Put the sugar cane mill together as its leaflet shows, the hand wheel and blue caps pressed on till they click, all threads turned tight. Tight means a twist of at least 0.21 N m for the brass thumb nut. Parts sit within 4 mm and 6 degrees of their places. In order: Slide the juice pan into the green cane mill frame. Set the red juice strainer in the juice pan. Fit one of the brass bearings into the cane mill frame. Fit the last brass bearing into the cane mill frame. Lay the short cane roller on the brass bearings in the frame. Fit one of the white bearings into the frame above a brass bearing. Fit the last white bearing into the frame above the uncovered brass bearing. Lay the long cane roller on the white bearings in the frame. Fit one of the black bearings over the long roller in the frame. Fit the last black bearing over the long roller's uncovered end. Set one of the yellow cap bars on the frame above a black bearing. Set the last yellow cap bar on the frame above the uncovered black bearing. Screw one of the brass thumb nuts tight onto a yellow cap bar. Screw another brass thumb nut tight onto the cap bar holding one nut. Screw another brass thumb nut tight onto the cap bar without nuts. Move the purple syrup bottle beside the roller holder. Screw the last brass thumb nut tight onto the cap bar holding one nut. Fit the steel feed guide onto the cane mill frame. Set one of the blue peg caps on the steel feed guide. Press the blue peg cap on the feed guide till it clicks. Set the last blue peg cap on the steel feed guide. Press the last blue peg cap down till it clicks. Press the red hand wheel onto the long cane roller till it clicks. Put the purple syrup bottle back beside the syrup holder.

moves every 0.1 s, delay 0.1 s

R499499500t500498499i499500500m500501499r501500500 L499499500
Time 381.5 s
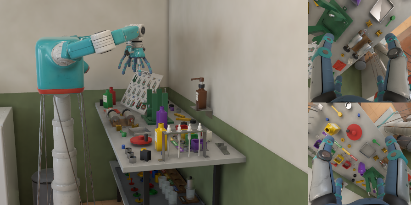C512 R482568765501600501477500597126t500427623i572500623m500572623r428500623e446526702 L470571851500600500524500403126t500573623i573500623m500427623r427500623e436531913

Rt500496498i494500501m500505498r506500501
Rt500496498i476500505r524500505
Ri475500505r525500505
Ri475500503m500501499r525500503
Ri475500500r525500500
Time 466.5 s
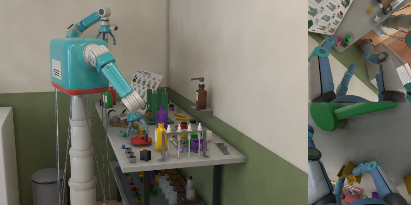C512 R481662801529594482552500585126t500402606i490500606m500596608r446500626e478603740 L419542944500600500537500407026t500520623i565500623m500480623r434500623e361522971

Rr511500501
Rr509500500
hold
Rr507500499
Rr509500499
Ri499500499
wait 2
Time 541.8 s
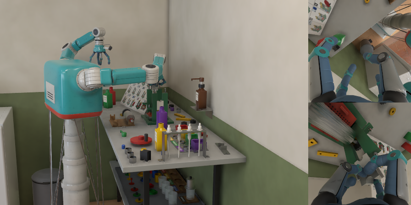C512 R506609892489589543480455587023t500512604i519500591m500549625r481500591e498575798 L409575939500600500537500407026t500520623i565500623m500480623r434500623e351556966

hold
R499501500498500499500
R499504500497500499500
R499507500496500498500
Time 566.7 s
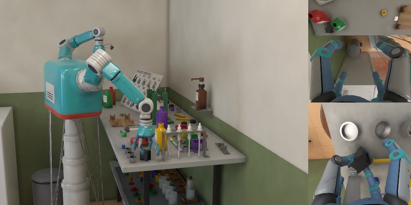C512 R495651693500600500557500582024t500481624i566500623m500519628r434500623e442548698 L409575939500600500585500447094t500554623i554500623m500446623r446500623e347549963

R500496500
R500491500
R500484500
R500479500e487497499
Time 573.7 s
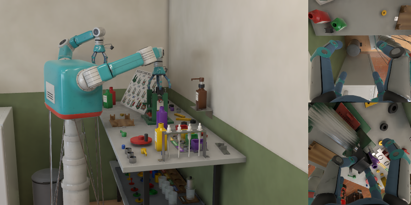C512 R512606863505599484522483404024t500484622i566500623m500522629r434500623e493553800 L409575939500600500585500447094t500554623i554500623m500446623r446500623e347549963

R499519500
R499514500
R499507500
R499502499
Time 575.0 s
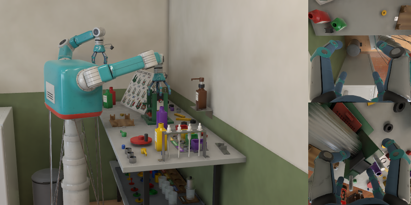C512 R512614863505599484522483404051t500467622i566500623m500532626r434500623e494556800 L409575939500600500585500447094t500554623i554500623m500446623r446500623e347549963

Rt500517501
Rt500518499
Rt500512498
Rt500498499
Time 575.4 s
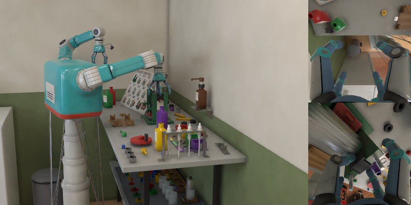C512 R512615863505599484522483404032t500485623i566500623m500531625r434500623e494556800 L409575939500600500585500447094t500554623i554500623m500446623r446500623e347549963

Rt500486498
Rt500484496
Rt500486499
Rt500496501m500501499
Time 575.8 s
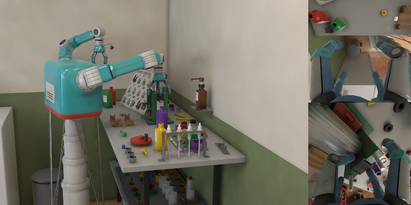C512 R512614863505599484522483404047t500470620i566500623m500531625r434500623e494556800 L409575939500600500585500447094t500554623i554500623m500446623r446500623e347549963

Rt500501503
Rt500504502m500501499
Rt500506502
R500495500t500507501
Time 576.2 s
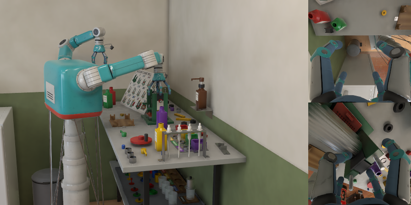C512 R512614863505599484522483404046t500471623i566500623m500531624r434500623e494556800 L409575939500600500585500447094t500554623i554500623m500446623r446500623e347549963

R500490500t500507501
R499482500t500501500
R499477499t500496499
R499479499
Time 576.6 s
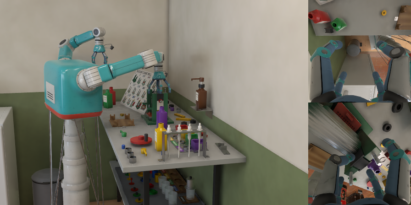C512 R512609863505599484522483404041t500477624i566500623m500531624r434500623e494553800 L409575939500600500585500447094t500554623i554500623m500446623r446500623e347549963

R499484499t500496499
R500491500t500498500
R500496500
hold
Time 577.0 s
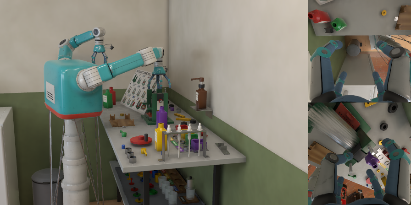C512 R512604863505599484522483404046t500472623i566500623m500531624r434500623e493552800 L409575939500600500585500447094t500554623i554500623m500446623r446500623e347549963

hold
Lt500508502i482500500m500494502r490500500
Lt500516498i483500502m500484498
Lt500525492i483500501m500476493
Lt500528487i477500495m500476491
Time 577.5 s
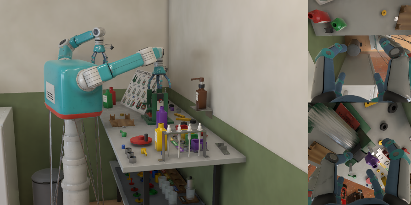C512 R512604863505599484522483404046t500472623i566500623m500531624r434500623e493551800 L409575939500600500585500447121t500568622i539500625m500434623r437500623e347549963

Lt500522489i477500494m500478490r498500500
Lt500513493i479500493m500485492
Lt500509495i483500495m500488494
Lt500509495i484500495m500491495
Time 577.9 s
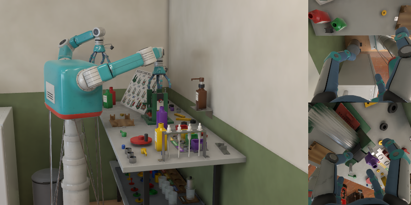C512 R512604863505599484522483404046t500472623i566500623m500531624r434500623e493551800 L409575939500600500585500447126t500589612i516500618m500412613r435500623e347549963

Lt500509494i485500495m500493496
Lt500508493i485500493m500494495
Lt500504496i486500492
Lt500501498i487500492
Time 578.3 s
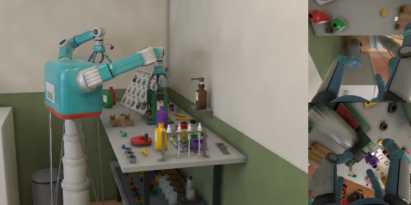C512 R512604863505599484522483404046t500472623i566500623m500531624r434500623e493552800 L409575939500600500585500447126t500599605i499500612m500404608r435500623e347549963

R499498498 L499499501500499500500t500499500
R497493492 L497499509500494499500i495500497
R495485483501500500500e503487480 L494499520500486498500
R491475469502500500500e505480464 L489498536500476496500
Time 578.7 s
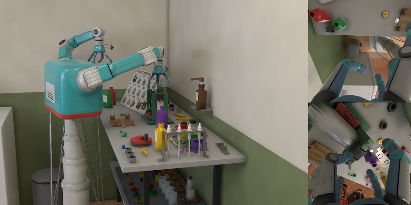C512 R511601859505599484522484404046t500472623i566500623m500531624r434500623e494549796 L408575943501600500590499456126t500598606i490500606m500404608r435500623e344550963

R489467458503500501500e505478452 L486500547500467494500
R487463452503500501500e502478446 L486507549499462494500
R487461450503500501500e495473445 L487518546498460494500
R487463450503500502500e490475446 L490534536498461494500
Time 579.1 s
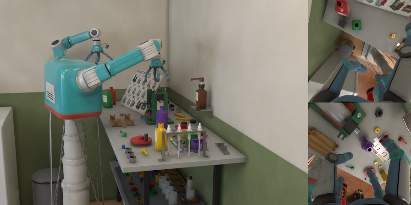C512 R506587840504599489522489403046t500472623i566500623m500531624r434500623e494538774 L403579964509600501599491509126t500598606i490500606m500404608r435500623e330551959

R487465449503500502500e485478446 L491547527497461493500
R487472446503500501500e483485444 L492554522496460493500
R486481444503500501500e483494442 L493556520495460493500
R485490442503500502500 L494557520494460493500
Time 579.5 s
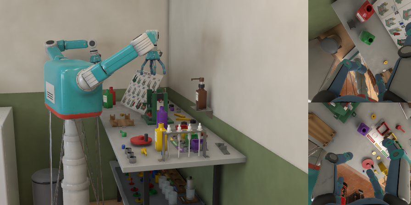C512 R500575817503600495522494403046t500472623i566500623m500531624r434500623e487532749 L399602975518598503575484564126t500598606i490500606m500404608r435500623e320551954

R485497442503500502500 L494557520493461492500
R486499443502500501500 L494556520492461492500
R486499446502500501500 L494556520491461492500
R489498458502500501500 L494556520490462492500
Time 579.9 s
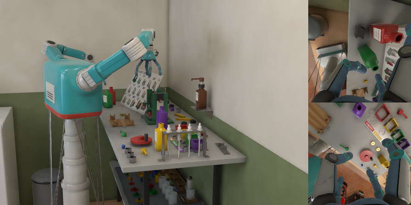C512 R494575792501600499522499403046t500472623i566500623m500531624r434500623e477538724 L397627984527596504525489596126t500598606i490500606m500404608r435500623e320552954

R493498473501500501500 L495551519491465493500
R497499487 L496539516493473495500
L497525510495482496500
L499511504498491498500
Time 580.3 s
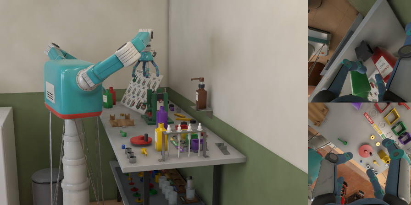C512 R492575785500600500522500403046t500472623i566500623m500531624r434500623e473541718 L395645991533594506484499599126t500598606i490500606m500404608r435500623e324556958

hold
L500499500
hold
hold
L500504501500501500500
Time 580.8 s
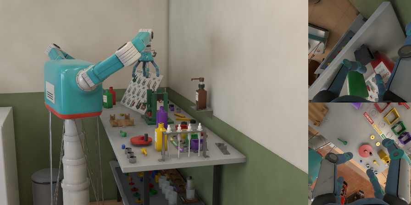C512 R492575785500600500522500403046t500472623i566500623m500531624r434500623e473541718 L395646991533594506482500598126t500598606i490500606m500404608r435500623e324557958

L499511501500502500500
L499518501
L499522501500501500500
L501518500
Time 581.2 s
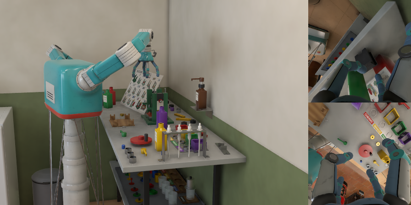C512 R492575785500600500522500403046t500472623i566500623m500531624r434500623e473541718 L395654992533594506484500599126t500598606i490500606m500404608r435500623e327560960

L502512500
L503506501
L503502500
hold
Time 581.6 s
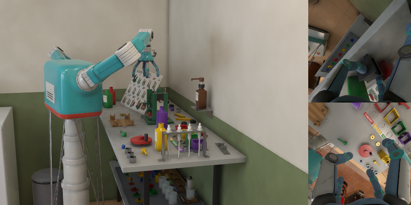C512 R492575785500600500522500403046t500472623i566500623m500531624r434500623e473541718 L397658992533594506484500599126t500598606i490500606m500404608r435500623e329562962

hold
hold
Lr510500501
Lr515500503
Lr515500502
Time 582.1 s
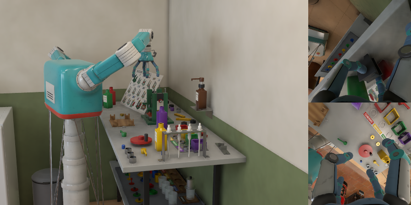C512 R492575785500600500522500403046t500472623i566500623m500531624r434500623e473541718 L397657992533594506484500599126t500598606i490500606m500404608r445500625e329562962

Lr515500501
Lr512500500
Lr509500499
Lr512500499
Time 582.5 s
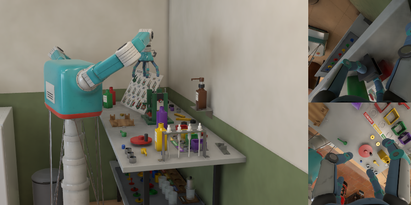C512 R492575785500600500522500403046t500472623i566500623m500531624r434500623e473541718 L397657992533594506484500599126t500598606i490500607m500404608r453500625e329562962

Lr514500499
Li499500498
Li498500498
Li497500497
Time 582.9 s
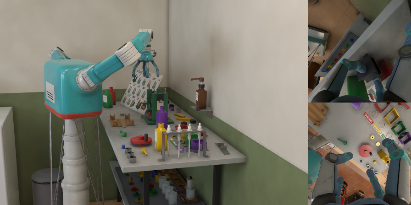C512 R493575785500600500522500403046t500472623i566500623m500531624r434500623e473541718 L397657992533594506484500599126t500598606i492500607m500404608r455500625e329562962

Li495500497
hold
hold
L500500500
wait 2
L500495500
L499490500
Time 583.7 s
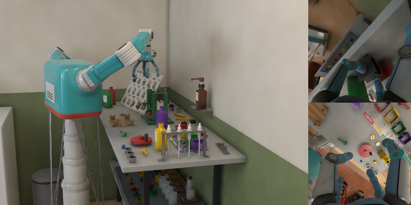C512 R492575785500600500522500403046t500472623i566500623m500531624r434500623e473541718 L397657992533594506484500599126t500598606i491500607m500404608r454500626e328562962

L500483500
L500479500
L499481500
L499486500
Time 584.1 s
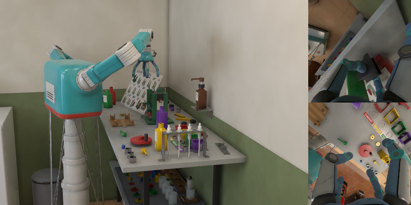C512 R492575785500600500522500403046t500472623i566500623m500531624r434500623e473541718 L396649992533594506484500599126t500598606i491500608m500404608r454500626e326559960

L500492500
hold
hold
L501489498500504500500
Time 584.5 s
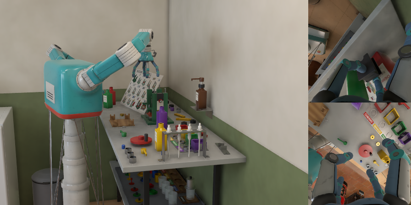C512 R492575785500600500522500403046t500472623i566500623m500531624r434500623e473541718 L397648992533594506484500599126t500598606i491500608m500404608r454500626e326558959

L504477495500508501500
L508461491501513502500
L510449488501518503500
L511441486501521504500
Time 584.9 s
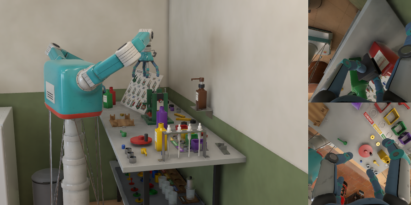C512 R492575785500600500522500403046t500472623i566500623m500531624r434500623e473541718 L400633988531595500503499600126t500598606i491500608m500404608r454500626e324555957

L512440485501522504500
L515444483500522503500
L518453478500522502500
L524469470500522501500
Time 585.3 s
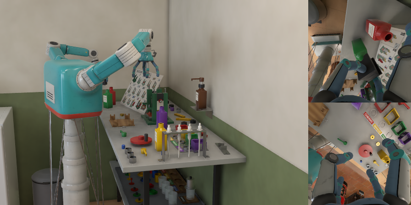C512 R492575785500600500522500403046t500472623i566500623m500531624r434500623e473541718 L406610980525596492535499594126t500598606i491500608m500404608r454500626e325553957

L531483461499521501500
L535494456499521501500e531506514
L536501456499521501500
L532511460498521500500
